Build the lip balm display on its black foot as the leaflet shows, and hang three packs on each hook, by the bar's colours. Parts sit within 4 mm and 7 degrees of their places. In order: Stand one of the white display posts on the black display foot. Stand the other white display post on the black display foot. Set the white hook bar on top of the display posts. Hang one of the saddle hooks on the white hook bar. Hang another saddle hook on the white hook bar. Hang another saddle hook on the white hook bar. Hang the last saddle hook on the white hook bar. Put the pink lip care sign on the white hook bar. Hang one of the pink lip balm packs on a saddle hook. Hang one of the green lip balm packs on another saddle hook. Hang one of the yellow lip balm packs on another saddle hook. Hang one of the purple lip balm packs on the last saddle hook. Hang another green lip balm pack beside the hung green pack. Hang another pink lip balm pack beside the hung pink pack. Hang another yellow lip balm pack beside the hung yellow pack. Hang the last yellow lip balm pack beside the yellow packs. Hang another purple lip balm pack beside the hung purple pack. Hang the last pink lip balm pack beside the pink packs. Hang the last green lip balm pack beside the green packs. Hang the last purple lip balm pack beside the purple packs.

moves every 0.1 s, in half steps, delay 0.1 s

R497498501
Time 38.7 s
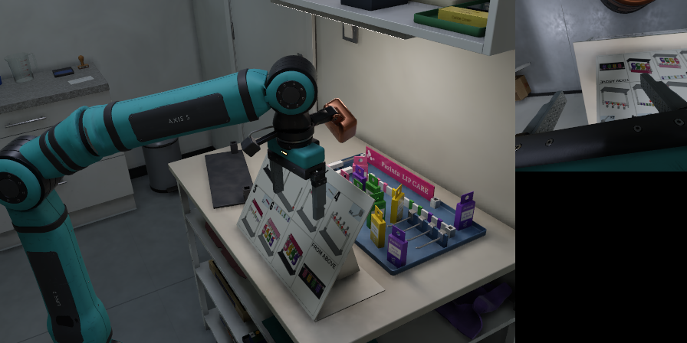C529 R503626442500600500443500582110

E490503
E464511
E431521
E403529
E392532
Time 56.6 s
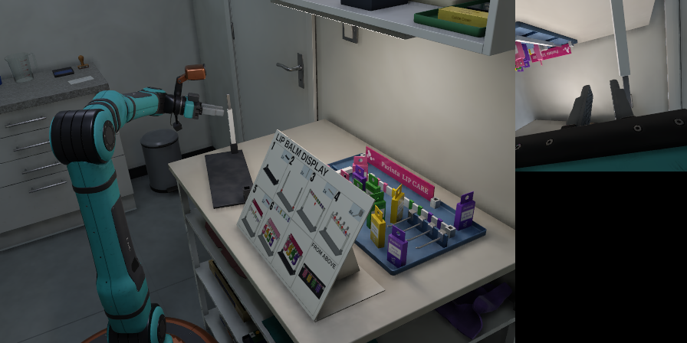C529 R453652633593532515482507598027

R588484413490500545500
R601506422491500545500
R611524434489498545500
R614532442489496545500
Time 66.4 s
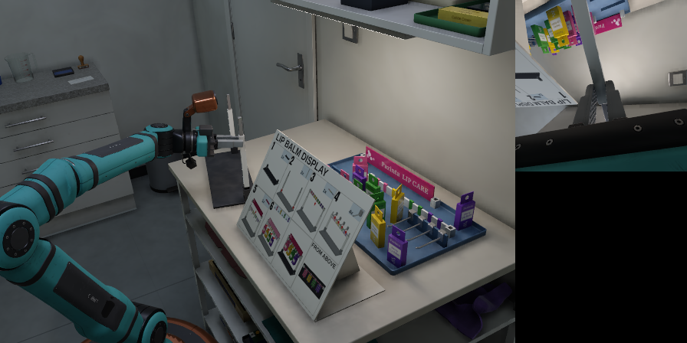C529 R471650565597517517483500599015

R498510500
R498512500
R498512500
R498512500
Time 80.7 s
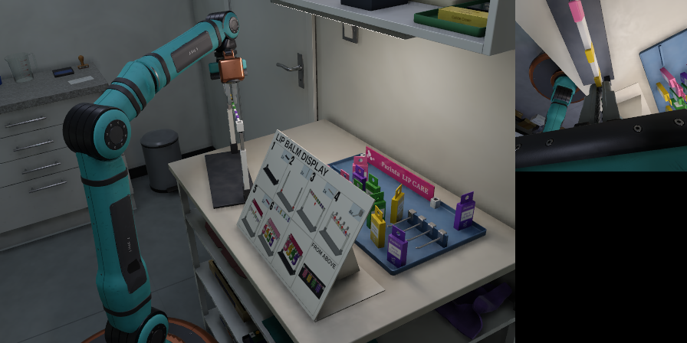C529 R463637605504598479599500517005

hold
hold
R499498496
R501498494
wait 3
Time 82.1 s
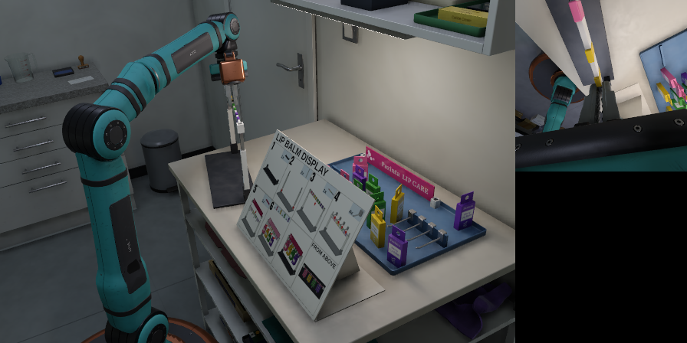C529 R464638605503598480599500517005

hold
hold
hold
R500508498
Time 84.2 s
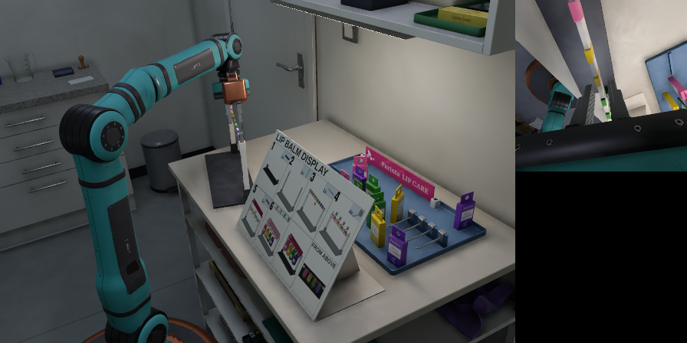C529 R464652605503598480599500517020

hold
R497482504
R499466508
R508458503500498500500
R524466490
R553478464500496500500
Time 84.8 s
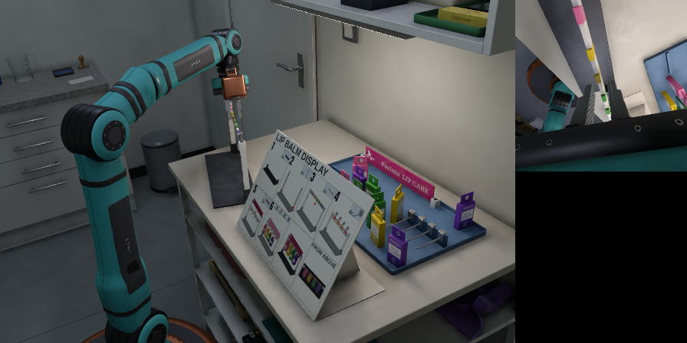C529 R464648606503598480599500517020

R579490443500494500500
R597500426500494498500
R605506418500494498500
R607510413500492498500
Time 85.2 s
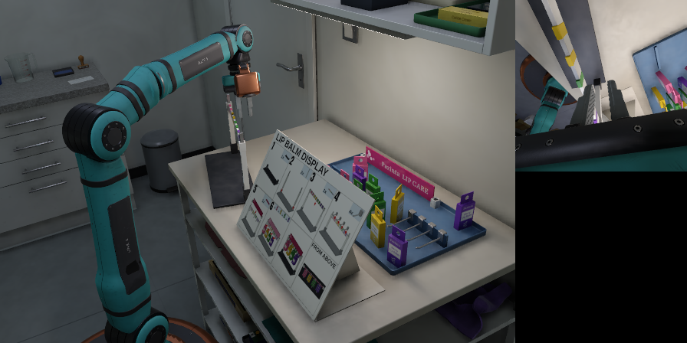C529 R475646599504598480598500520020

R610512413500492498500
R610514411500492498500
R611514411500492498500
R611514410500492498500
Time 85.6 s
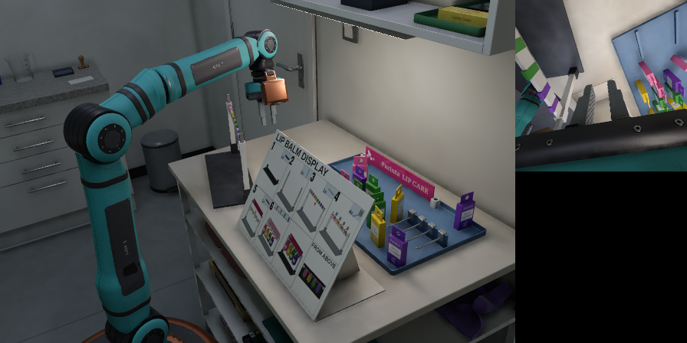C529 R493648585505598481597500524020

R612514411501492498500
R611514412501494496500
R611512411501494496500
R609512411501494496500
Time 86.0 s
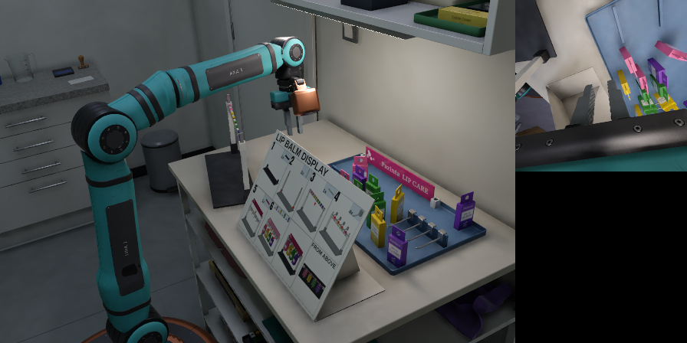C529 R512651571506598482596500528020

R611514410501492498500
R611516413501492498500
R611514412501492498500
R610514413499492497500
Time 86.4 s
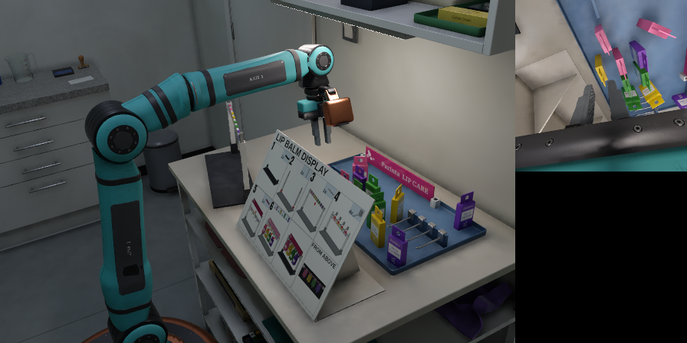C529 R530654556507598484595499532020

R610514411499492497500
R611514413499492497500
R610514413501494498504
R611514414501494498500
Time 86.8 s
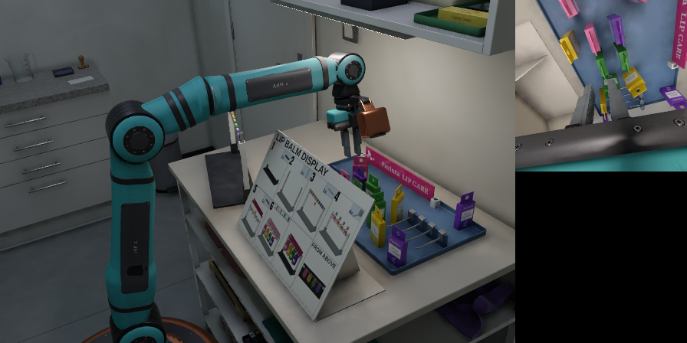C529 R549656541508598484593498536020

R608516414501494498500
R606522416501492498500
R601530421501492498500
R593542427499494497500
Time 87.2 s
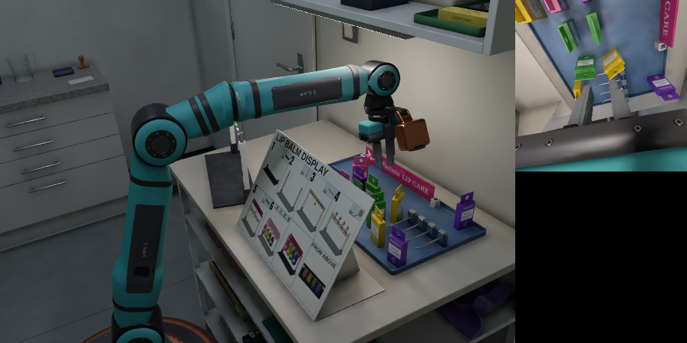C529 R568659527509599485592498540024

R582552434499494497500
R569566446
R554576457501496498500
R534578472
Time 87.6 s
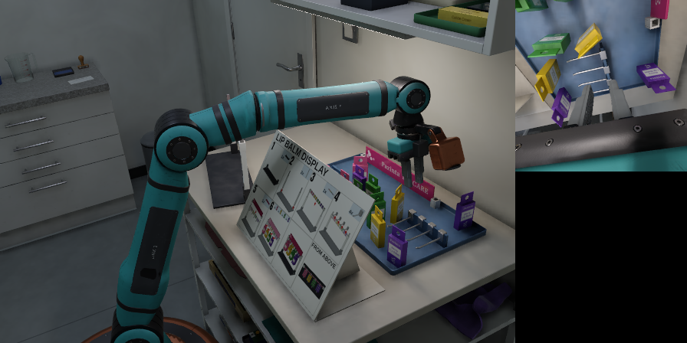C529 R583668515510598486590497543024

R517568484
R504542495
hold
R497502501
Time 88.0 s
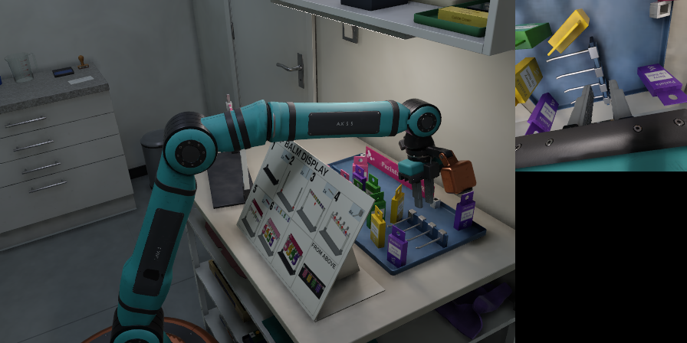C529 R588680512510599486590497544024

hold
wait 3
R496496504
hold
hold
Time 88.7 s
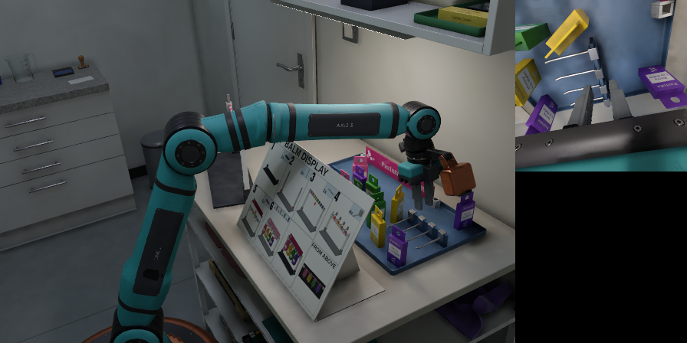C529 R588681512511598486590496544024

hold
hold
R497508501
R497522501
R497540501
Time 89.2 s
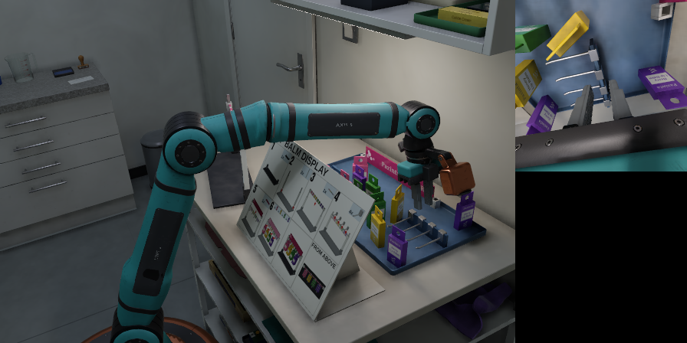C529 R587681512511598486590496544024

R497548501500498500500
R497546501
R497538501
R497522501
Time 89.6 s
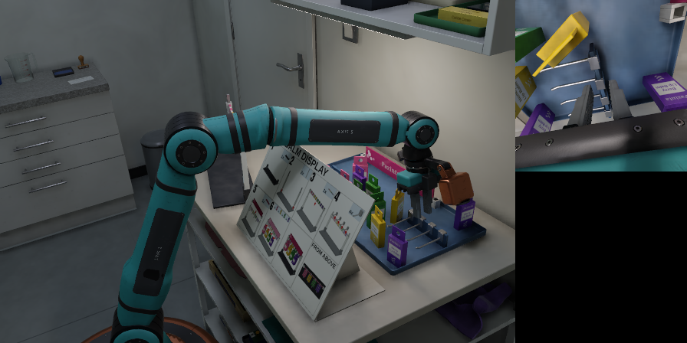C529 R587689512511598486589497545024

hold
hold
hold
R498498499500500500476
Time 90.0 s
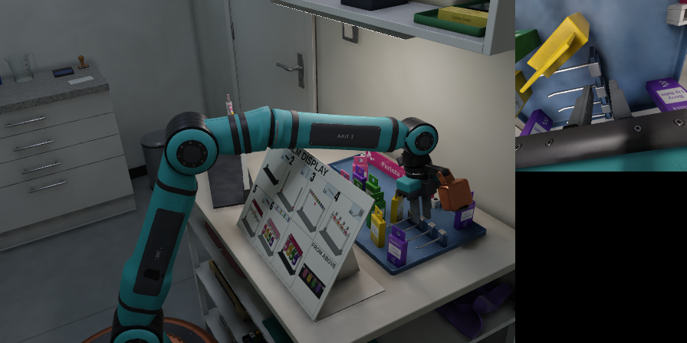C529 R587692512511598486589496545024

hold
hold
hold
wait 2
R497474501
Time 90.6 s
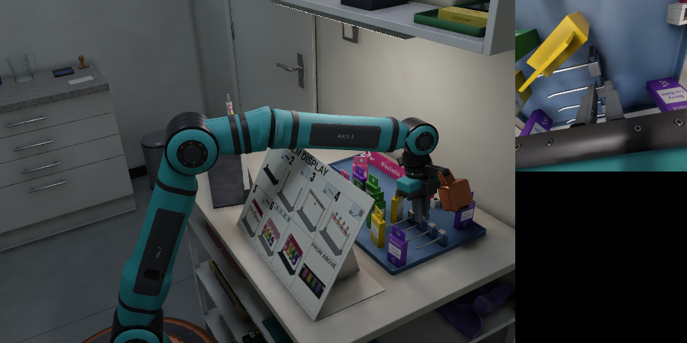C529 R587692512511598486589497545012

R497448501
R496416503
R493398505
R478396525500504500500
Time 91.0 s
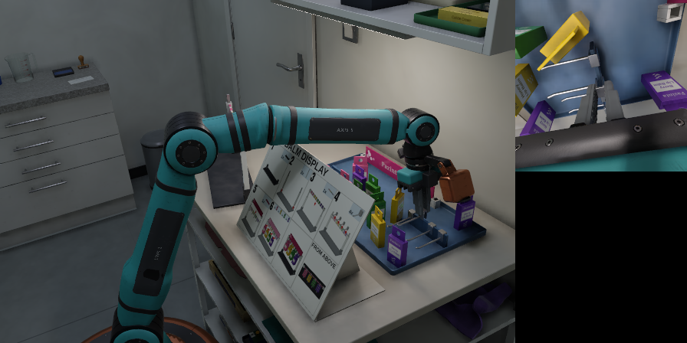C529 R587684512511598486589497545012

R462400548500508500500
R444414577499512502500
R428426594499514502500
R415436599499514502500
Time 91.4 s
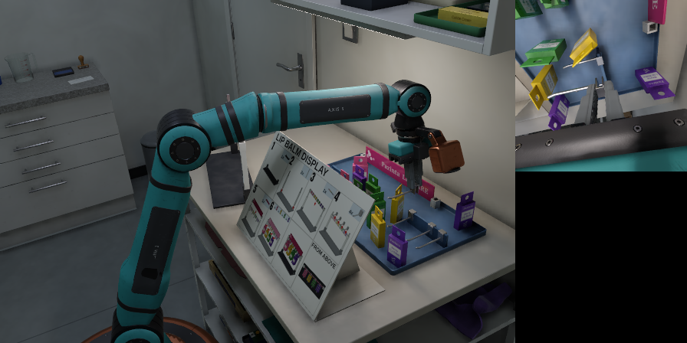C529 R581668521510598486591497541012

R401442597499514502500
R393446588502514501500
R385448582502512501500
R381450576502510501500
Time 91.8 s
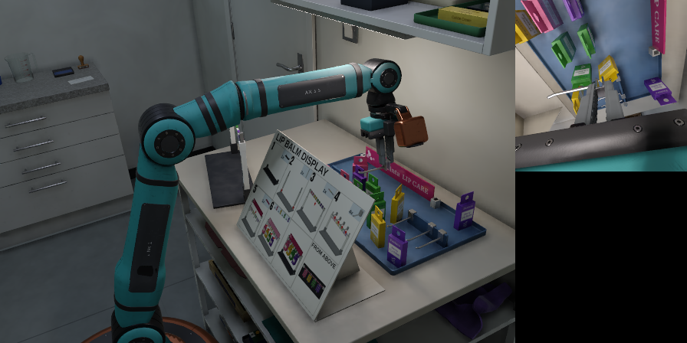C529 R565659537508598485594497533012

R376450572500508500500
R375452567500508500500
R371452564502508501500
R371454562502508501500
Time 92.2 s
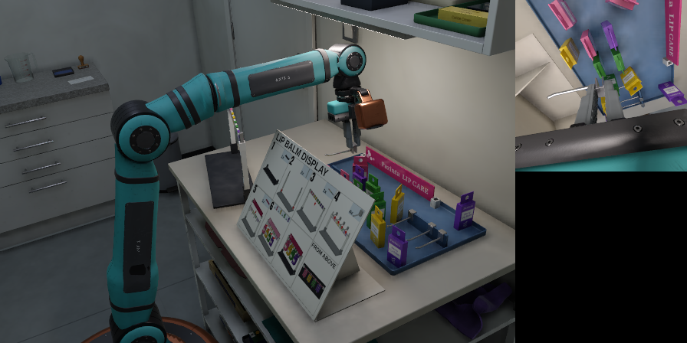C529 R545651549508598484596497528012

R370454561502508501500
R372454560500508500500
R370454561502508501500
R370456561502506500500
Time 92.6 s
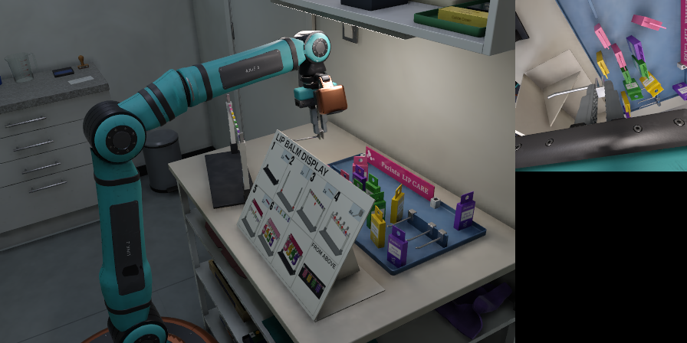C529 R524643559508598484597496523012

R369460560502506500500
R367466556500506500500
R363472554500506502500
R361480549501506504500
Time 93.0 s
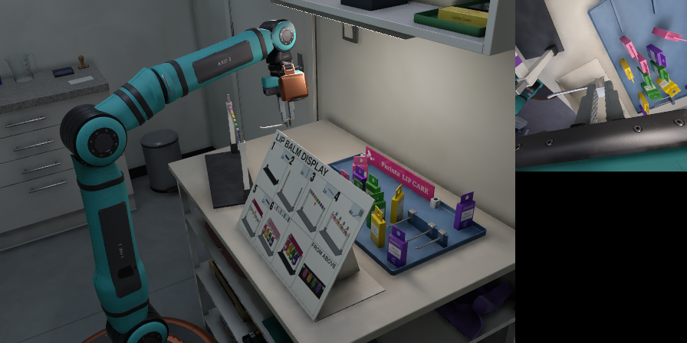C529 R502637569508598484598495520012

R359494542
R364510534501504506500
R374526524499502506500
R402538517
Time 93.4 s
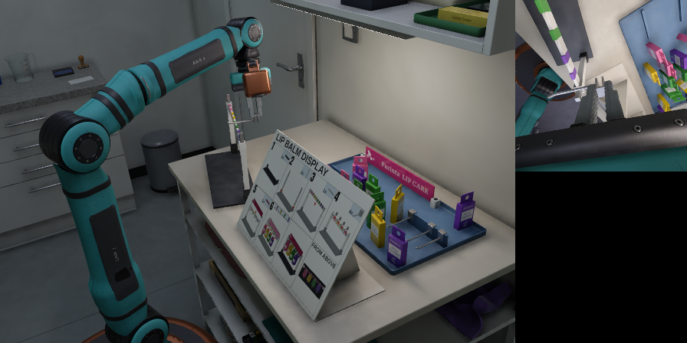C529 R479636576506599484599497517012

R436542509499500506500
R467532505
hold
R494504499
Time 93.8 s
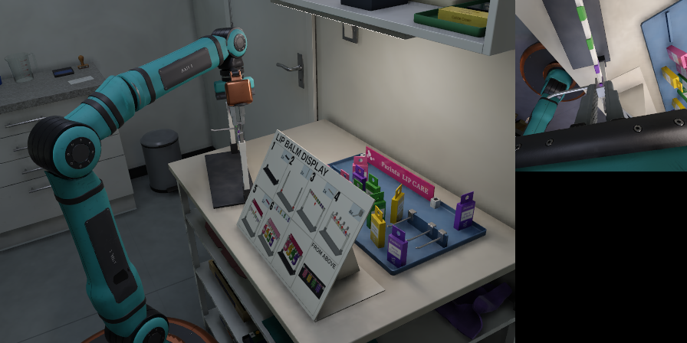C529 R468643578503599483599500517012

hold
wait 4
R501498496
hold
hold
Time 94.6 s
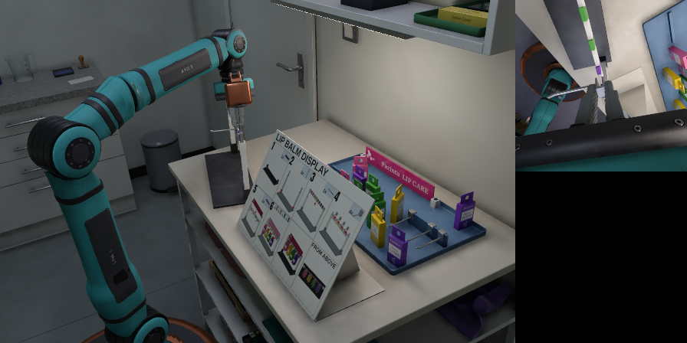C529 R468643578503599483599500517012

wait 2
R498500498
hold
R501504496
R501506496
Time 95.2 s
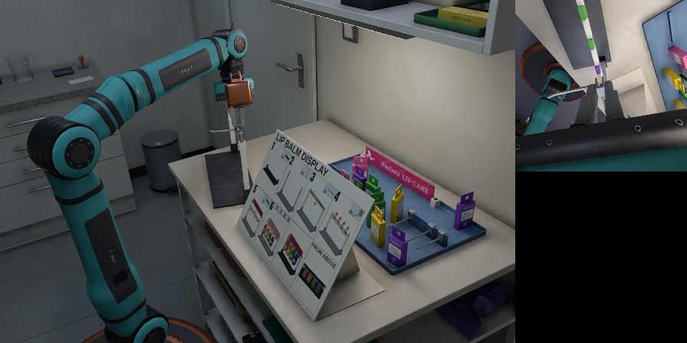C529 R468644578503599483599500517012

R500510498
R498510498
R498512500
R498512498
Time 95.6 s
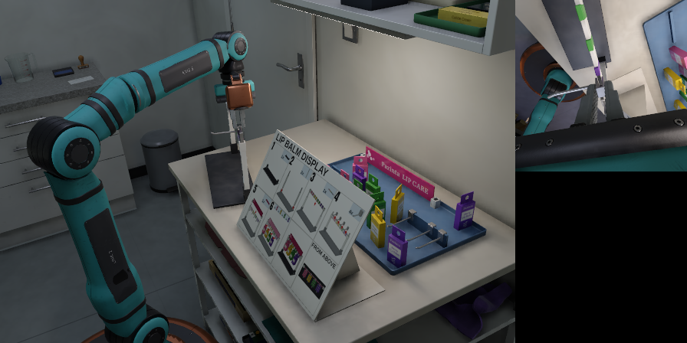C529 R468645578503599483599500517012

R498512498
R498512498
R498510498
R498512498
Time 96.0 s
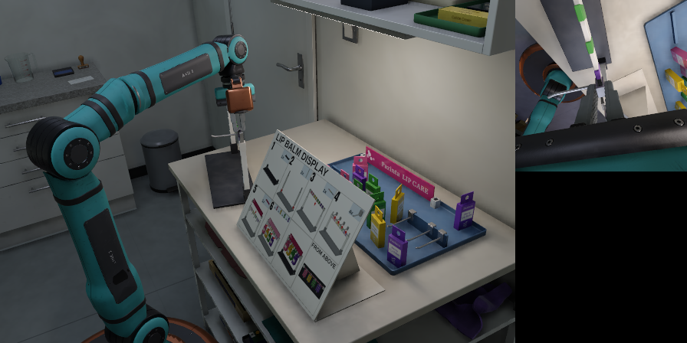C529 R468648578503599483599500517012

R498512498
R498512498
R500510500
R500510500
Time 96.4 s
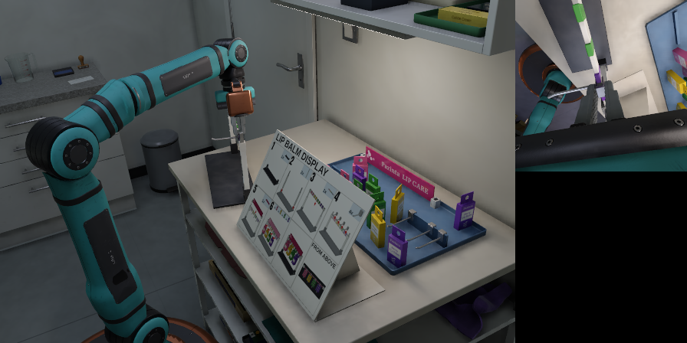C529 R468650578503599483599500517012

R498508500
R498506498
hold
hold
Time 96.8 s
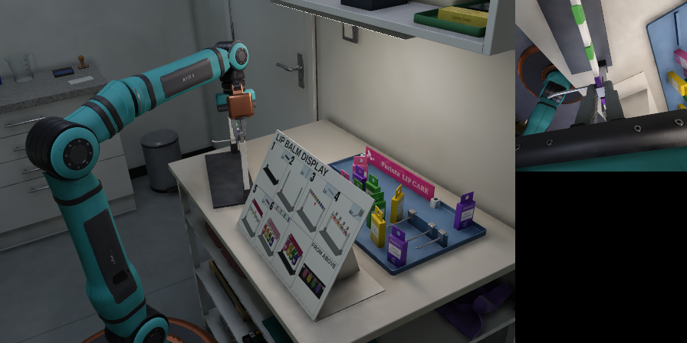C529 R468652578503599483599500517012

R498500498500500500513
hold
hold
hold
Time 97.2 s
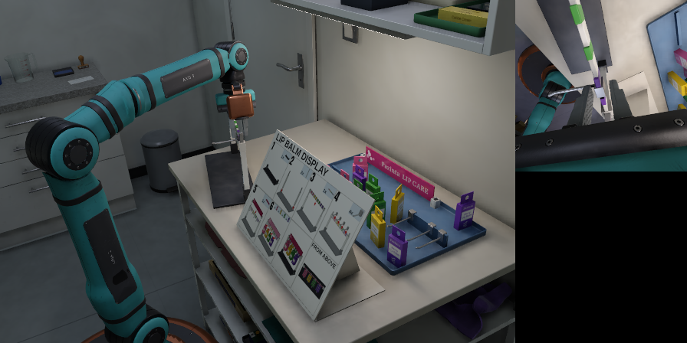C529 R468652578503599483599500517025

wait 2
R499482504
R499468508
R511454498
R526450478500498498500
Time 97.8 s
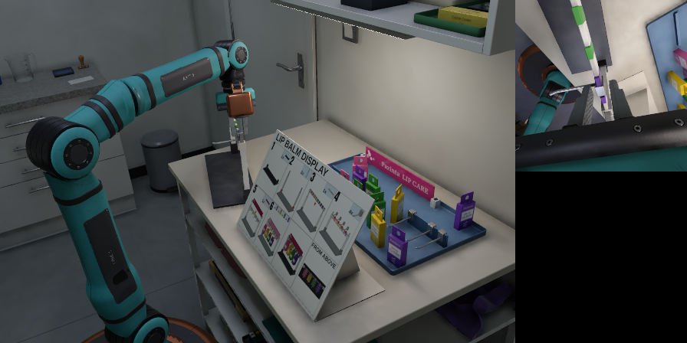C529 R468650578503599483599500517025

R547444449500496498500
R563440426500494498500
R577440410500492498500
R583444404500492498500
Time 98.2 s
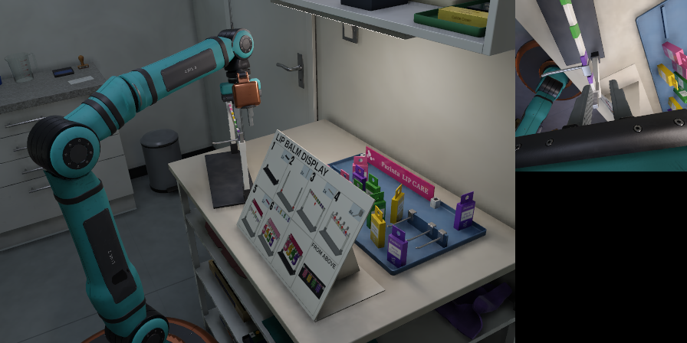C529 R475641573503599483598500518025

R589452402500492498500
R591460399501494496500
R595470398501494496500
R596476397499492494500
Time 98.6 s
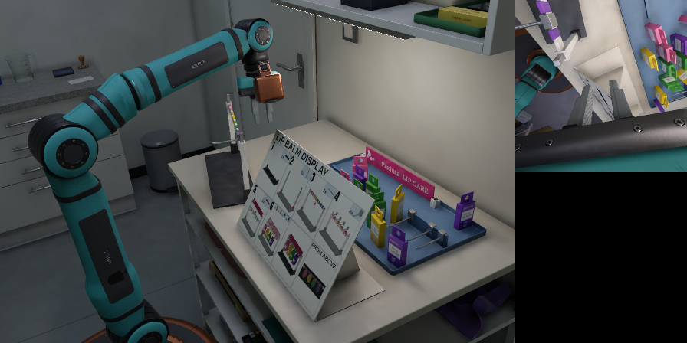C529 R489633557505599484597499523025

R597484398499492494500
R598488399500492494500
R601496401499492496500
R606502405499492496500
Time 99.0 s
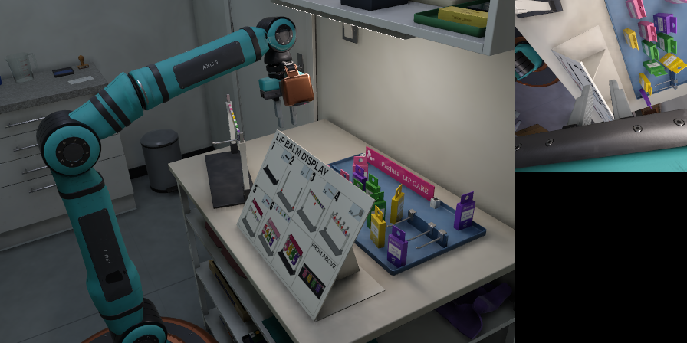C529 R506630540508599485596496527025

R609516413499492496500
R613530424499492496500
R614542438499492496500
R618556451499492497500
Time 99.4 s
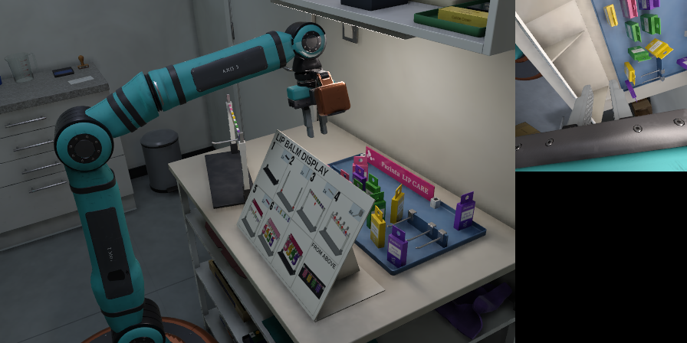C529 R524632525510599486595495532025

R616568466499492497500
R613576477498492499500
R608584491498494499500
R606588498498494499500
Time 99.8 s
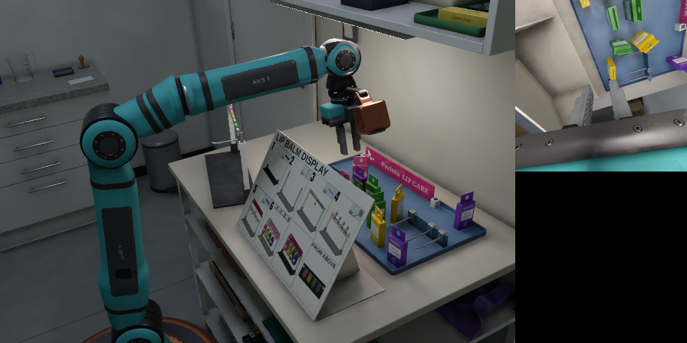C529 R543642518511598486593494536025

R604592505498494499500
R598592508500494500500
R596590510500494500500
R592588509500494500500
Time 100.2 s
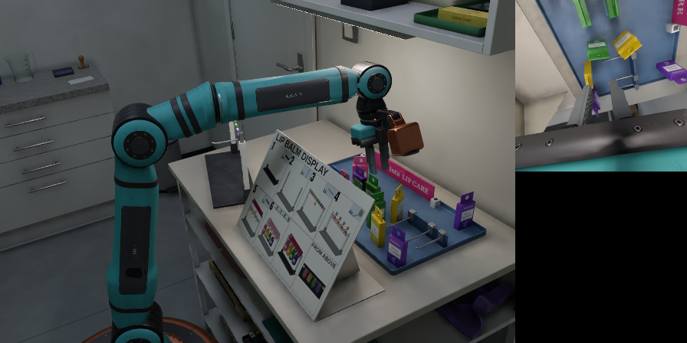C529 R561658518511598486592495539025

R588586508498494499500
R583582507
R566572504498496499500
R549556503500496500500
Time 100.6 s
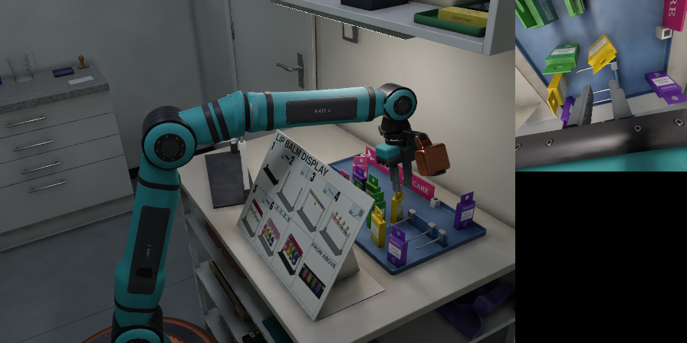C529 R577673520511598486590496542025

R525534503
R510514503
hold
hold
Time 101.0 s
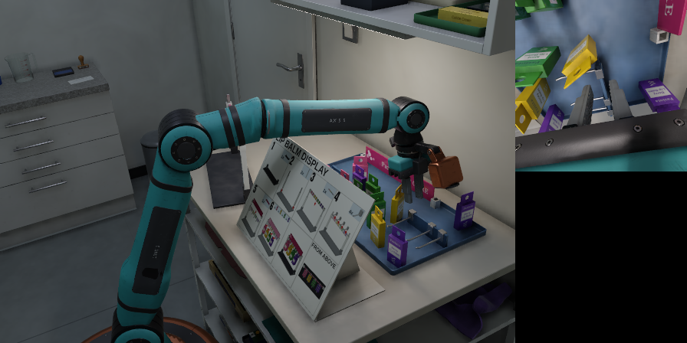C529 R583681520511598486590496544025

hold
hold
R497496501
R496496503
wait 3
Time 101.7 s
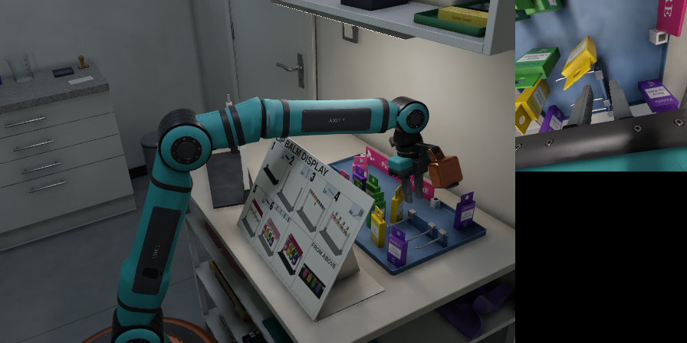C529 R583681520511598486590496544025

hold
R497508501
R497522501
R497540501
R497550501
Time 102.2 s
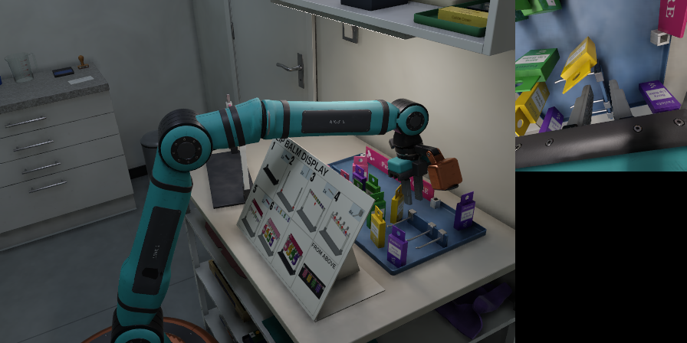C529 R583683520511598486590496544025

R498548499
R498538499
R498522499
hold
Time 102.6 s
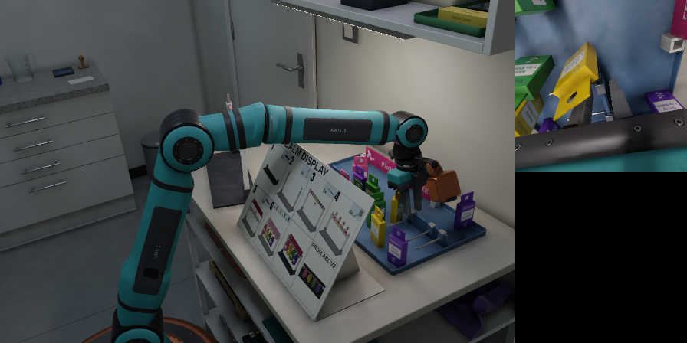C529 R584691520511598486590496544025

hold
R496498500
hold
hold
R497496501500500500475
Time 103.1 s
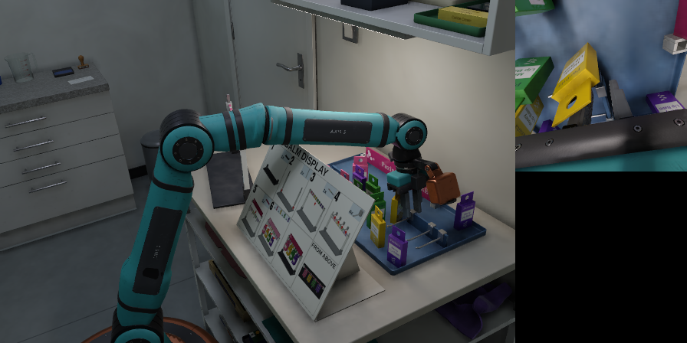C529 R583692520511598486590496544025

hold
hold
hold
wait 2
R497476501
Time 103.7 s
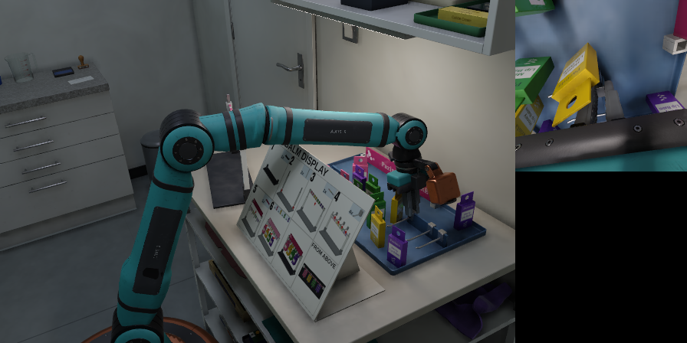C529 R583692520511598486590496544012

R497450501
R497416501
R497396501
R497394501
